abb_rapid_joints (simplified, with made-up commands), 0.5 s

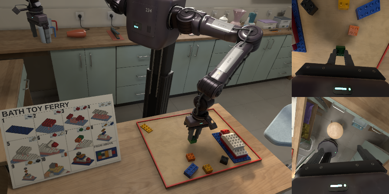R joints -33 140 25 90 -68 40 124, 513 -369 361, 0 0 -100, 0 -100 0, 110. L joints 60 92 -91 103 -59 -6 -24, 322 484 75, 0 0 -100, 83 -55 0, 25. Torso joints 850. Base. Camera 1053 685 779, -68 -46 -57, -60 79 8
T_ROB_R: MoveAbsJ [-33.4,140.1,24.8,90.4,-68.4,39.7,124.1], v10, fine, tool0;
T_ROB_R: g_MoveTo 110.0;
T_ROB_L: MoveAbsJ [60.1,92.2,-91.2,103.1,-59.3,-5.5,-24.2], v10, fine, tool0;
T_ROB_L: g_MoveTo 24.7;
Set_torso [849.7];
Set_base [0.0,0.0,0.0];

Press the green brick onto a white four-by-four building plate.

T_ROB_R: MoveAbsJ [-33.6,140.3,24.8,90.2,-68.4,39.8,124.0], v10, fine, tool0;
T_ROB_L: MoveAbsJ [64.8,101.3,-95.0,89.5,-60.2,5.0,-45.2], v300, fine, tool0;
T_ROB_L: g_MoveTo 18.7;
